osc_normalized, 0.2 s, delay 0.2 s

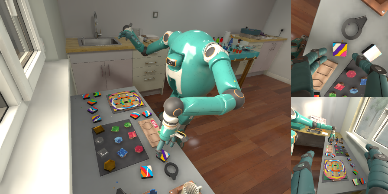R 396 -221 369, 25 96 -13, 92 -19 33, 126, tips 0 -75 146, 12 74 147, -12 74 147. L 481 491 56, 0 -1 -100, 90 43 0, 63, tips 0 41 146, 12 -40 147, -12 -40 147. Base. Camera 766 827 598, -38 -75 -54, -91 42 6

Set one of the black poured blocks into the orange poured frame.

[0.000, 0.000, 0.000, 0.000, 0.000, 0.000, -1.00, 0.000, 0.000, 0.000, 0.000, 0.000, 0.000, 0.000, 0.000, 0.000, 0.004, 0.004, -0.053, 0.000, 0.000, 0.000, -0.01, 0.000, 0.000, 0.000, 0.000, 0.000, 0.000, 0.000, 0.000, 0.000, 0.000, 0.000, 0.000]
